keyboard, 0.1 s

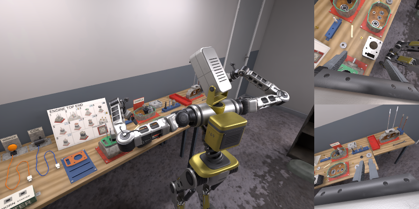R 529 445 1298, -46 57 68, 83 0 55, 14. L -167 652 977, 31 85 43, 81 0 -59, 110. Base. Camera 893, 2 47 88, 100 -4 0

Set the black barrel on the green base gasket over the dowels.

L> d14 f19 w6 k1 e3 j1
